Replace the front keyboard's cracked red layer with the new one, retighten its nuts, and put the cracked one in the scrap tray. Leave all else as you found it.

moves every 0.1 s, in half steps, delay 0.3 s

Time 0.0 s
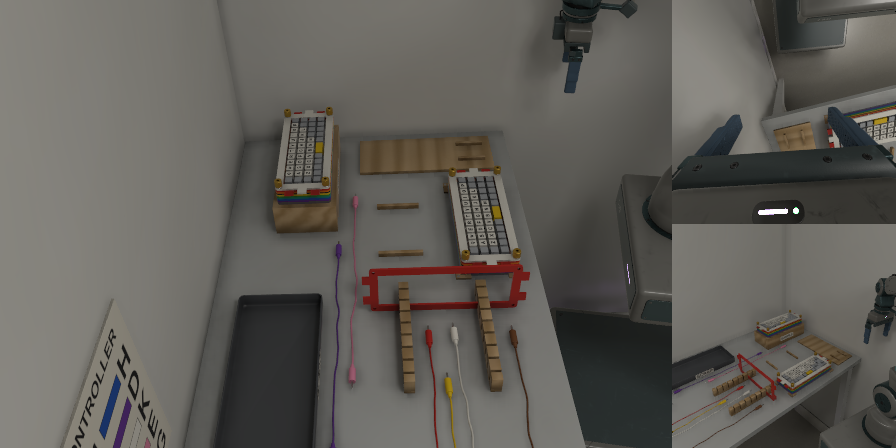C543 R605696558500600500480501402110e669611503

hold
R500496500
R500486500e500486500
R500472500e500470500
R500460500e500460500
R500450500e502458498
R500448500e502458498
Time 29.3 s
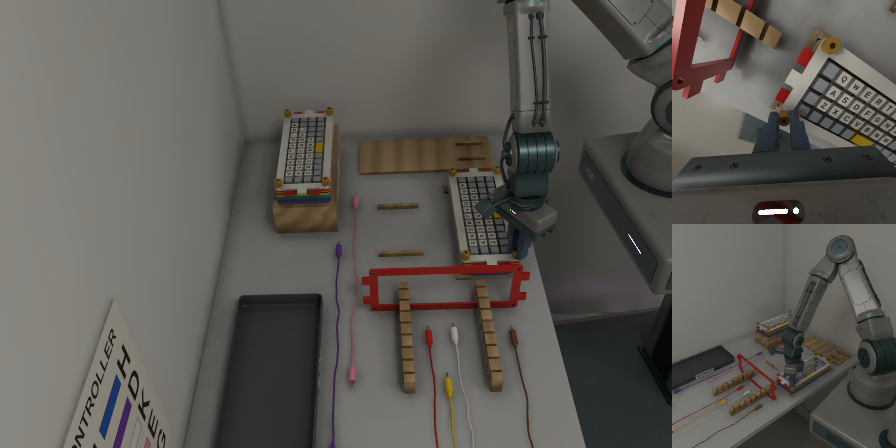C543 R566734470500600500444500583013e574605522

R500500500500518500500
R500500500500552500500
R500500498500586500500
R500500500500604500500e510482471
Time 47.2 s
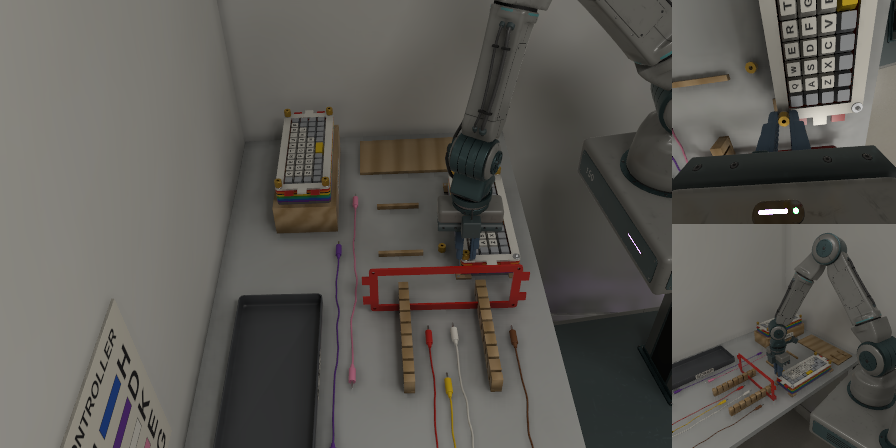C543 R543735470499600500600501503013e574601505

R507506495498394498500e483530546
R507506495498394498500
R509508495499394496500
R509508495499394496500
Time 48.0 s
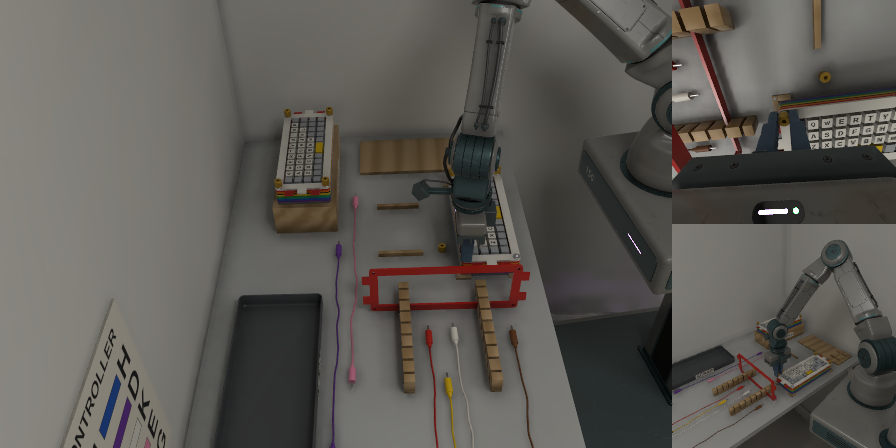C543 R543734470499600500487500599013e569611524

hold
hold
R509508495501508496513
R509508495500520498500
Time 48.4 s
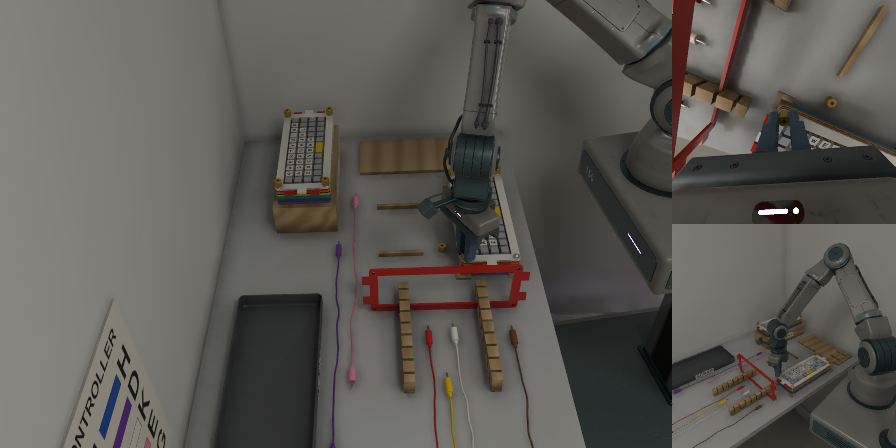C543 R543734470499600500451499587013e568613527

R505506497500554498500e500496488
R502500500500586500500
R500500502500604500500
R500500502500608500500
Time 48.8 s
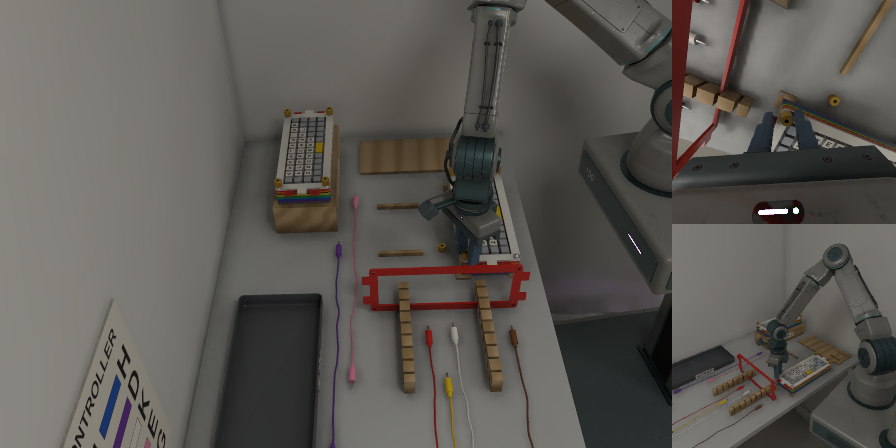C543 R544735470499600500456499590026e568613526

R498498502500606500500
R500498502502606500500e509478465
R500500500502606500500
R500500500502606500500
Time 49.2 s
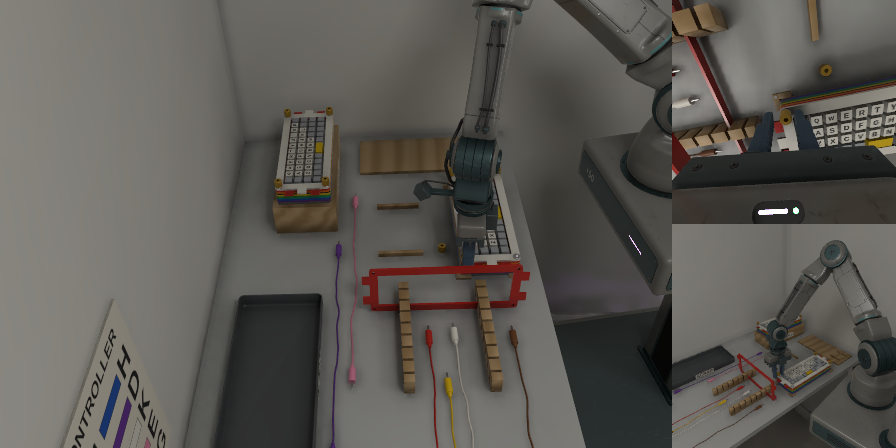C543 R544735470500600500534500594026e571608518

R500500500500606500500
R500498500500606502500
R500498500502606500500
R498498500502606500500
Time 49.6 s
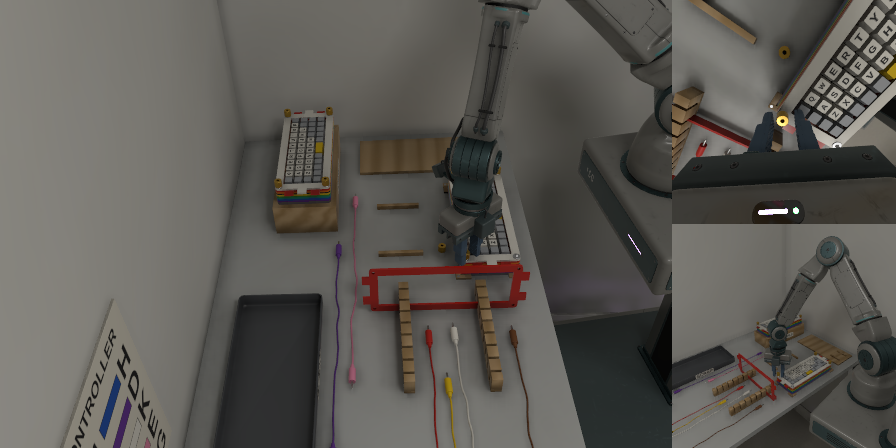C543 R544735470500600500591500542026e573604509

R498500500500606500500
R500500500500606502500
R500500500500604500500
R500498500500604500500
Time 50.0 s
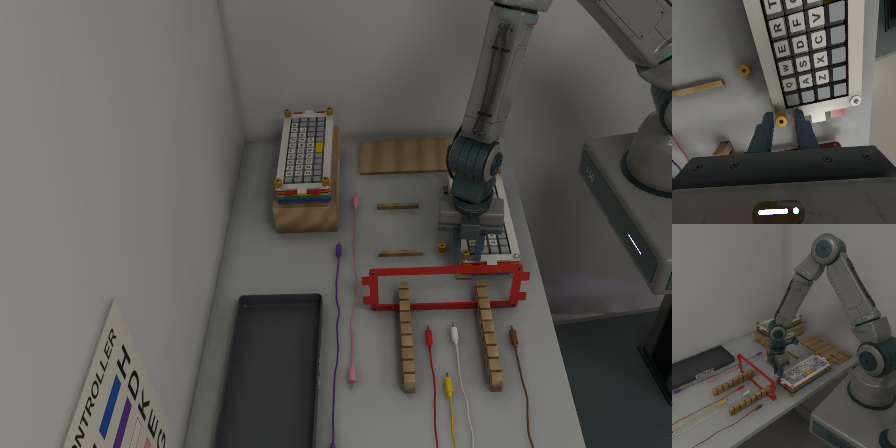C543 R544735470500600500594500466026e575600500

R498500502500606500500
R500500502502606500500e509496467
R500500500502606500500
R500498500500604502500
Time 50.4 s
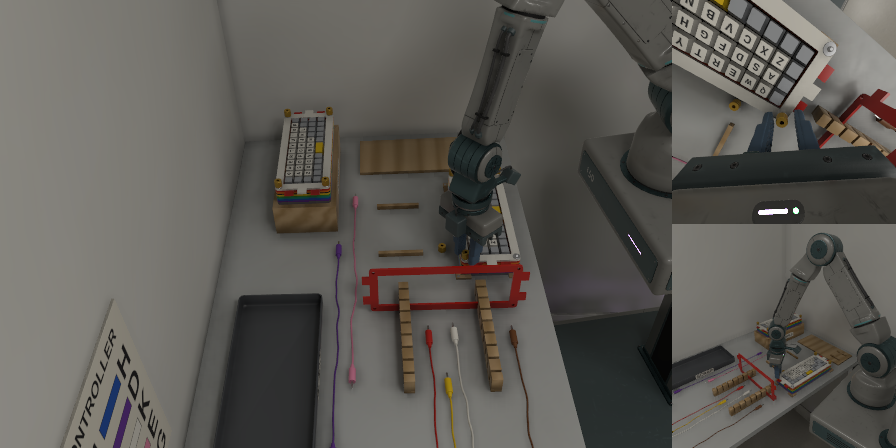C543 R544735470500600499542500409026e577598492

R500498500500604502500
R500500500500606500500
R498500500500606500500
R500500502500604500500
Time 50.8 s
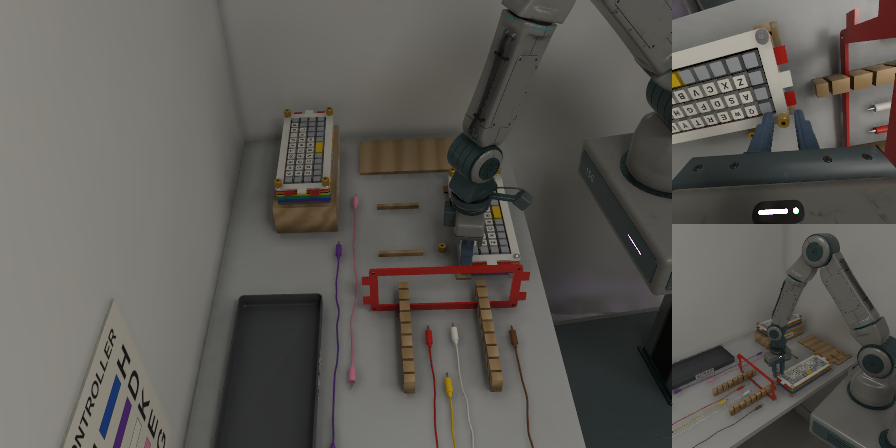C543 R544735470500600500475500403026e579598486

R500500502500604502500
R500500500500606502500
R500500500500606500500
R500498500500604500500e509502469
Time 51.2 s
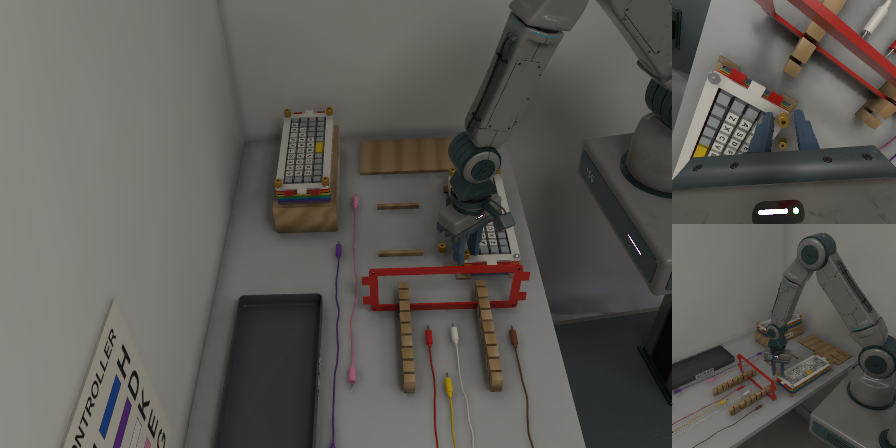C543 R544735470500600500409500458026e582598477

R500498500500604502500
R500500500500606502500
R500500500500606500500
R500500500500604500500
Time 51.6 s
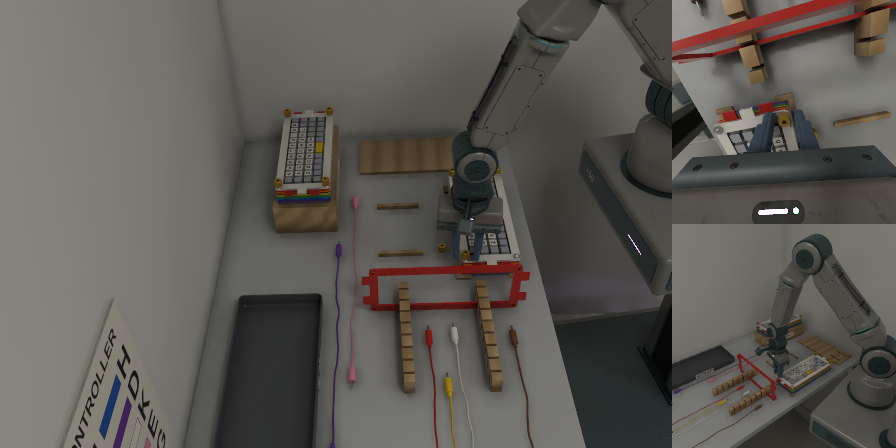C543 R544735470500600500406500534026e584598470

R500500502500604502500
R500498500500598502500
R498498500500562500500
R500500500500522500500
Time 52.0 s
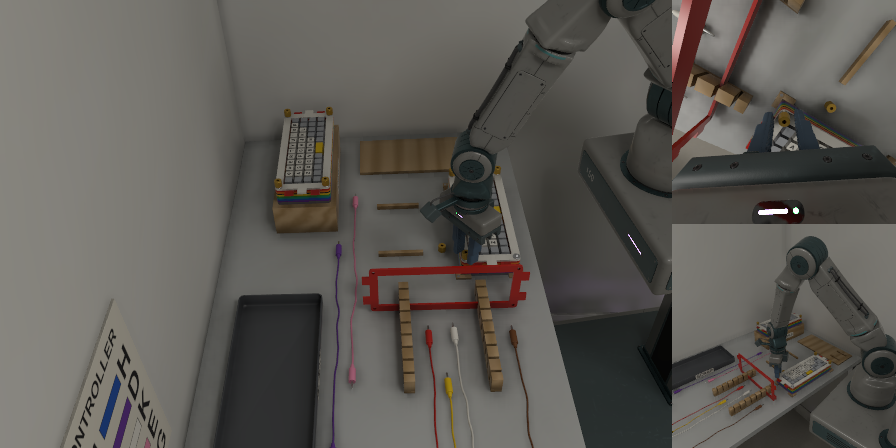C543 R544735470500600500458500591026e587600461

hold
hold
R500500500500494500474
R500500500500482500500e496496512
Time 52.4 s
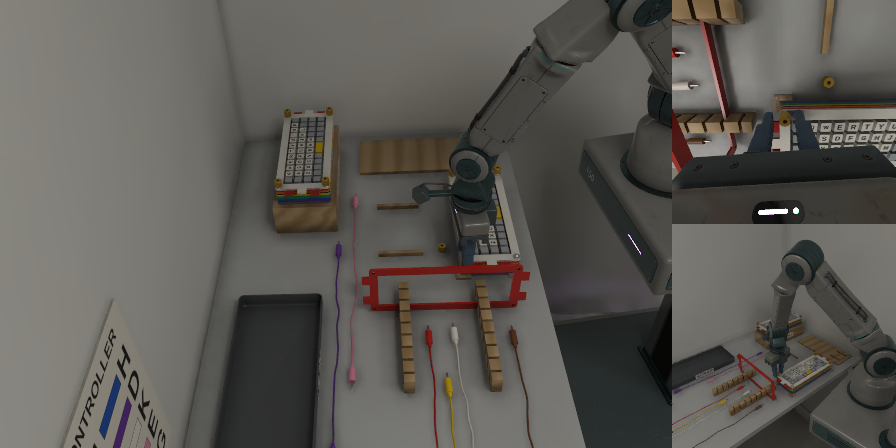C543 R544735470500600500495500600026e588601458

R500500500500448498500
R500500500500414498500
R500500500500396500500
R500500500500394500500
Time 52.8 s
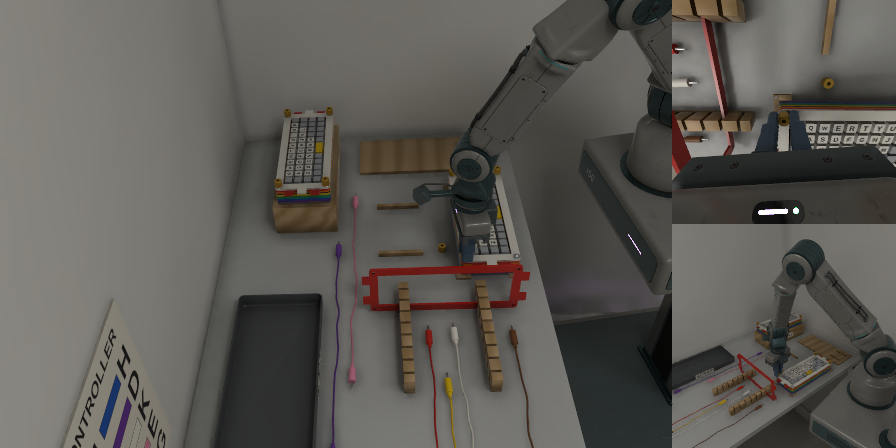C543 R544735470500600500484500599014e587600461

R500500500500394498500
R500500500500394498500
R500500500500394500500
R500500500500396500500e488496541
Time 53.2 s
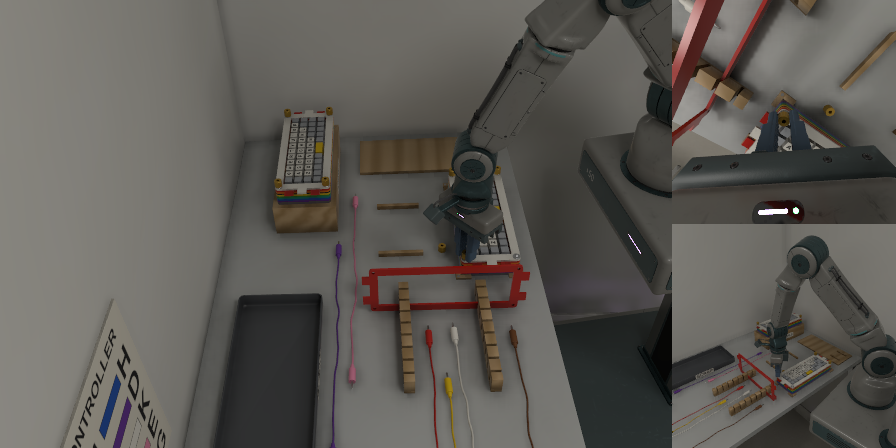C543 R544735470500600500421500561014e585598468

R500500500500396498500
R500500500500394498500
R500500500500394498500
R500500500500394498500
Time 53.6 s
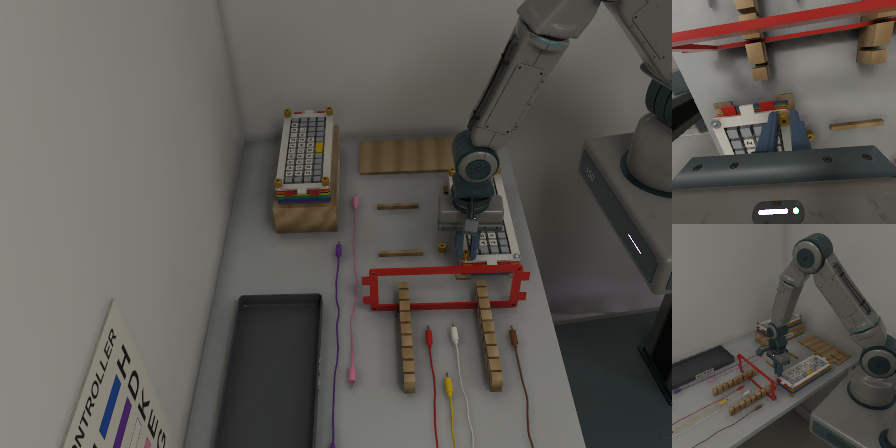C543 R544735470500600500401500487014e582597476

R500500500500394498500
R500502500500396498500
R500502500500396498500
R500502500500394498500
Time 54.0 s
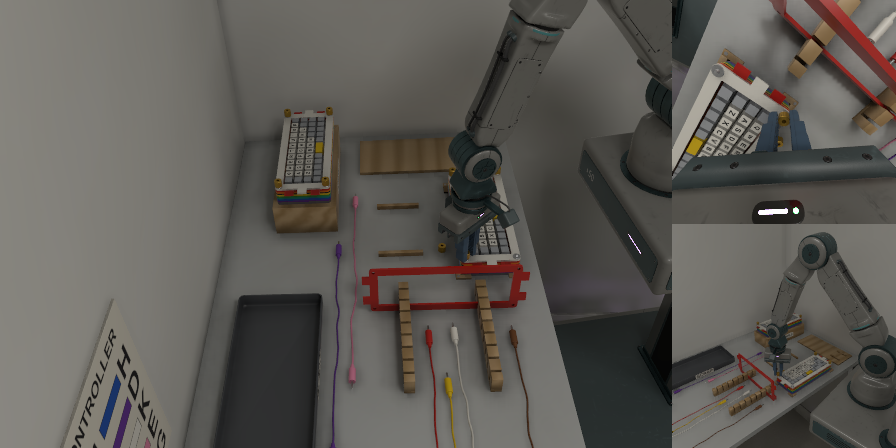C543 R544735470500600500439500420014e580597483

R500502500500394498500
R500502500500396500500e487508545
R500502500500396500500
R500502500500394498500
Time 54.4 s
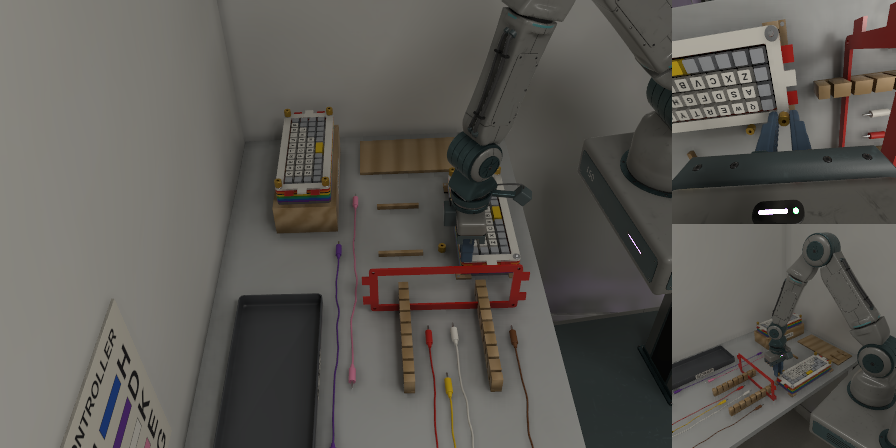C543 R543735470500600500513500401014e578598490

R500502500500394498500
R500502500498394498500
R500502500498394498500
R500502500498394498500
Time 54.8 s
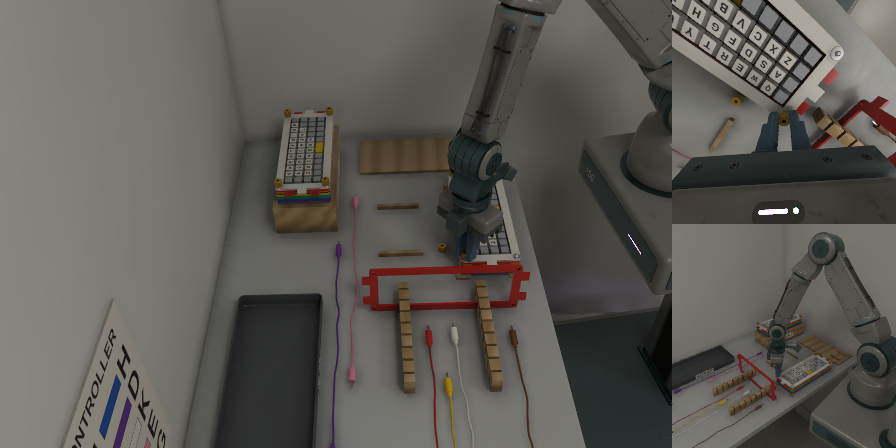C543 R543735470500600500580500439014e576600500

R500502500498396500500
R500502500498396500500
R500502500500394498500
R502502500500394498500
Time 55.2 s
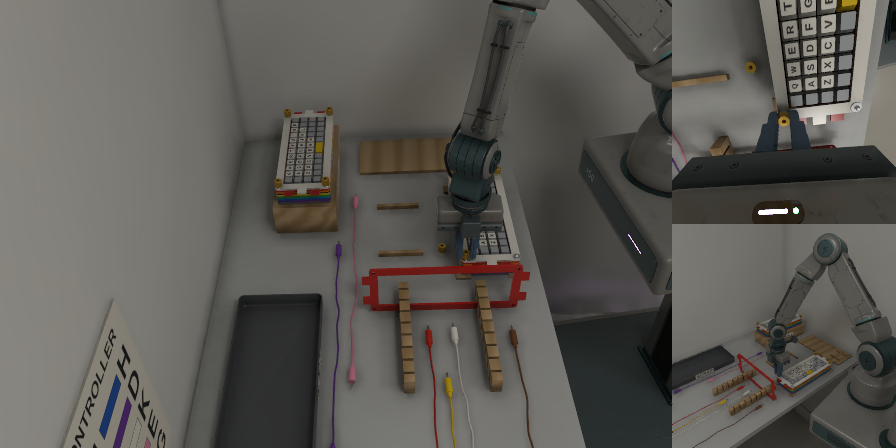C543 R543734470500600500599500514014e573603509

R502502498498394498500
R502502498498394498500
R502502498498394498500
R502502500498394500500
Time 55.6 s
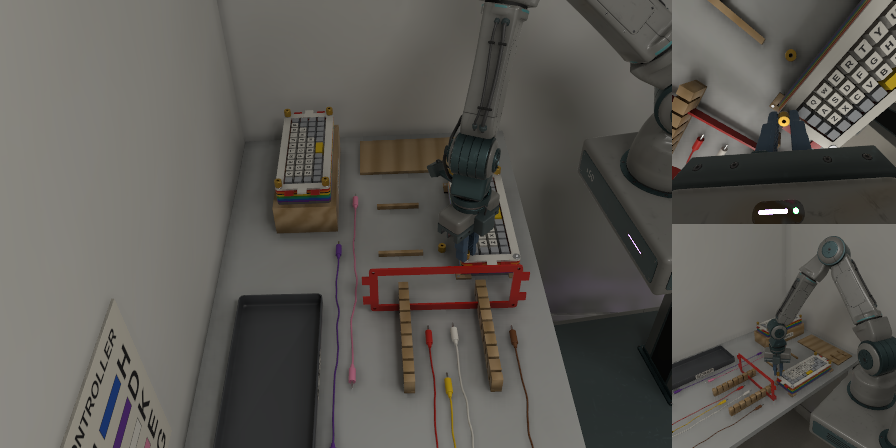C543 R543734470500600500561500579014e571607517

R502502500498394500500e489532543
R502502500498402498500
R502502498498438498500
hold
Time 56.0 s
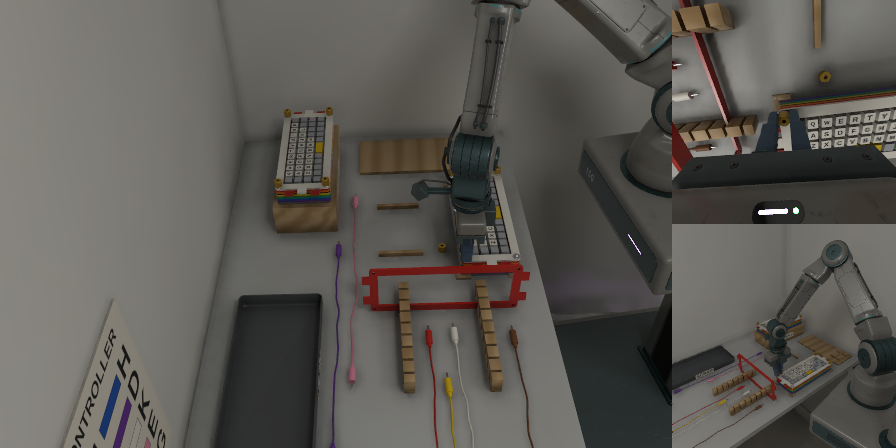C543 R543734470500600500496500600014e570611523

R502502498500496500500
hold
hold
R502502500500508500512
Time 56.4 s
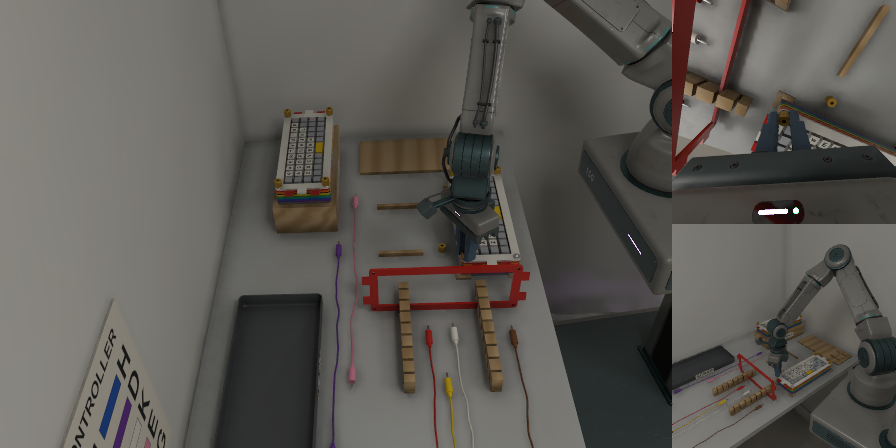C543 R543734470500600500451500587014e568615528

R502502500500520500500
R500502500500552500500
R500500500500586500500
R500500498500604500500
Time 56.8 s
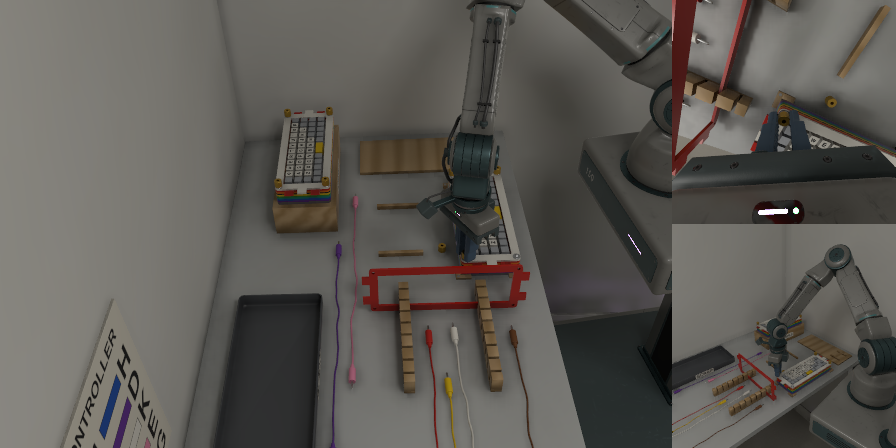C543 R543734470500600500452500588019e568615528

R500500498502606500500
R500500500502606500500e507478465
R500498502500608500500
R500498502500608500500
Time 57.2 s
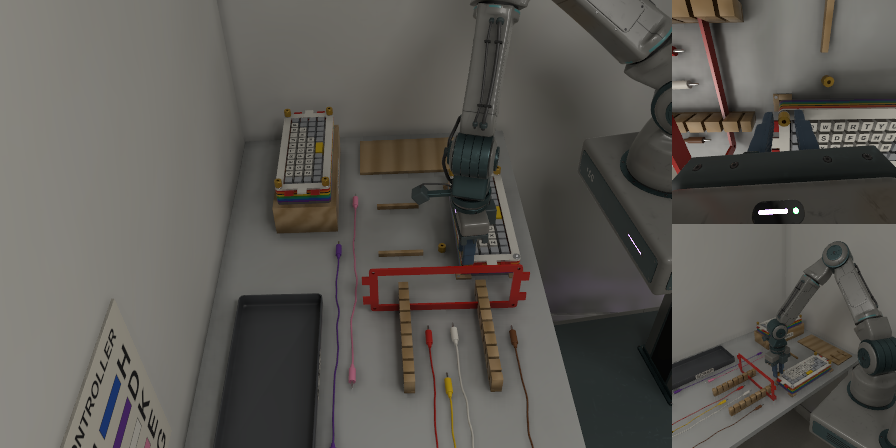C543 R543735470500600500505500600026e570610523

R500500500502606500500
R500500498502606500500
R500500500502606502500
R500500502500606500500
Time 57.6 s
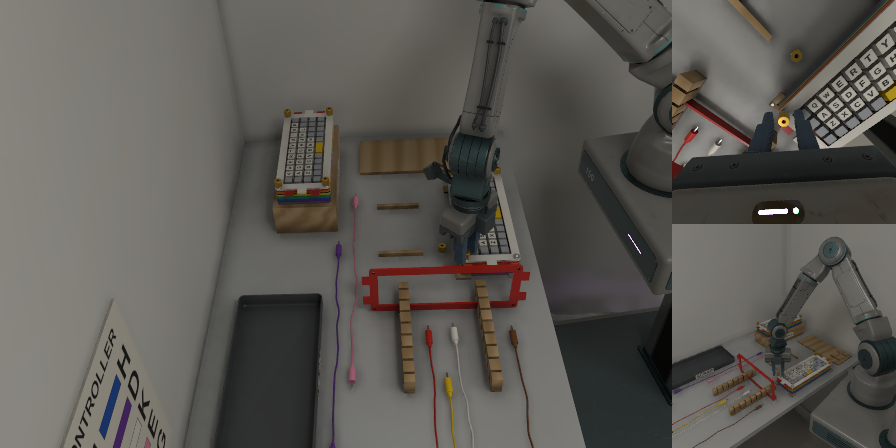C543 R543734470500600500581500559026e572604512

R500500500500606500500
R500500500500606500500
R500498500502604500500
R500498500502604500500e509492465
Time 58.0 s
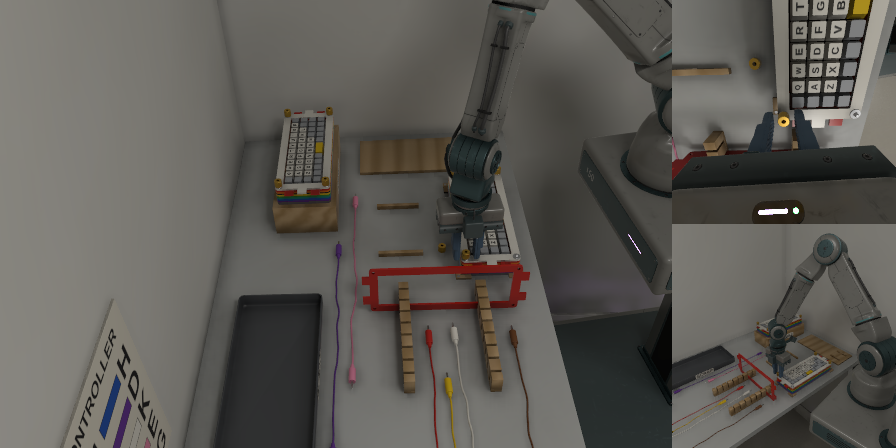C543 R543735470500600500600500494026e574601505

R500500500500606502500
R500500502500606502500
R500500500500606500500
R500500500500606500500
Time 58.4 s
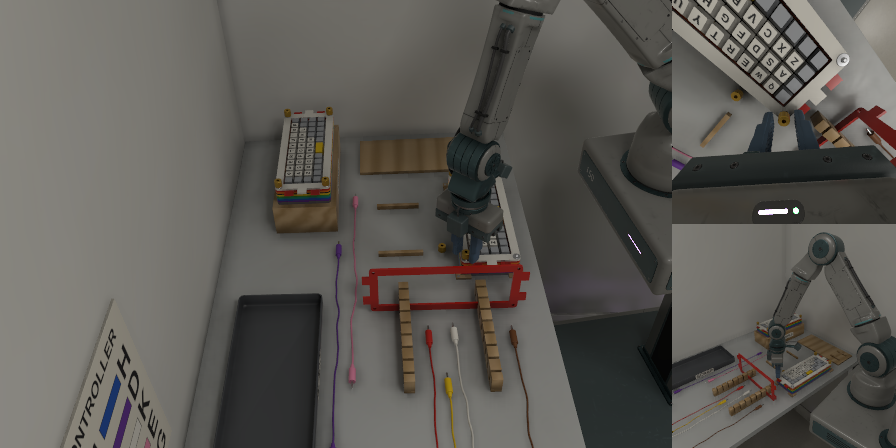C543 R543735470500600500559500419026e577599495

R500500500500604500500
R500498500500604500500
R500498500500606500500
R500500500500606502500
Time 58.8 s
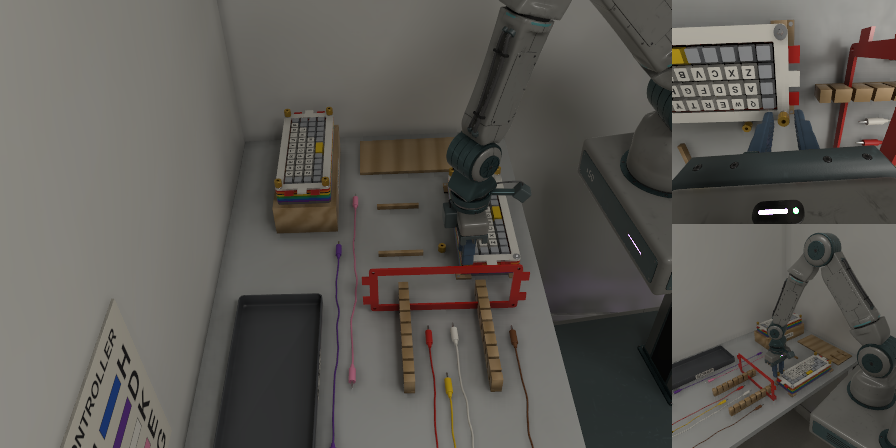C543 R543735470500600500484500401026e579598487

R500500500502604502500
R500500500500604500500
R500500500500606500500e506502473
R500500502500606500500
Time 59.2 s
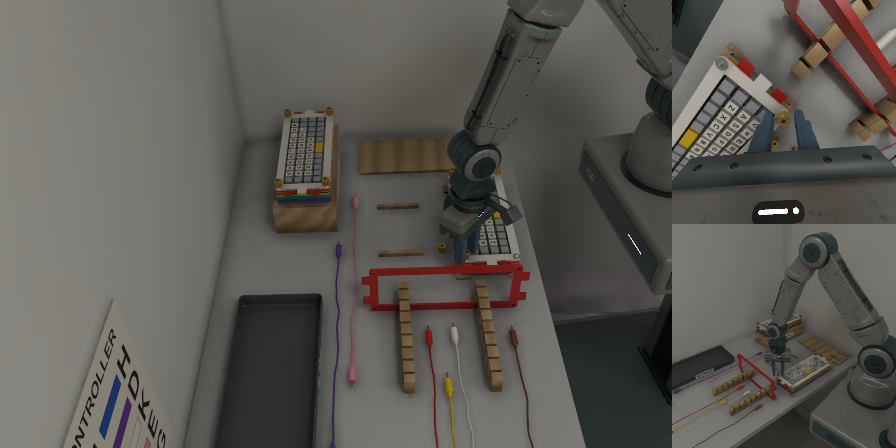C543 R543735470500600499425500434026e581597481

R500500500500604502500
R500500500500604502500
R500500500500606500500
R500500500500606500500
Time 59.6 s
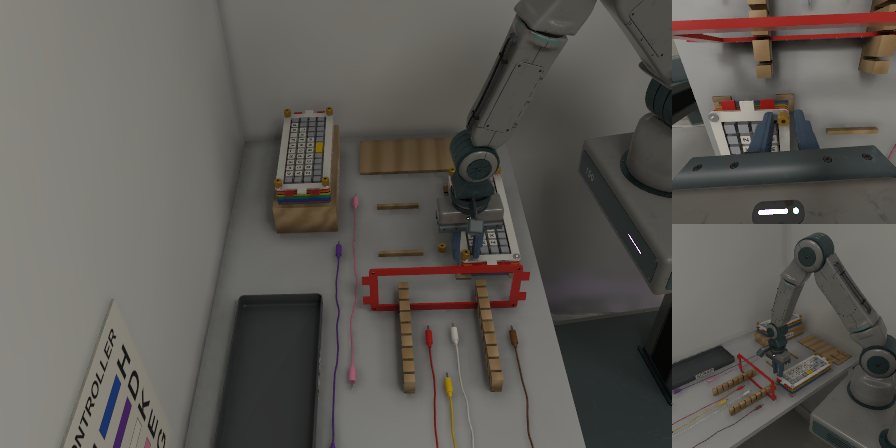C543 R544735470500600500401500516026e583598473

R500500500500604502500
R502500500500604502500
R502500500500598500500
R500500500500562500500
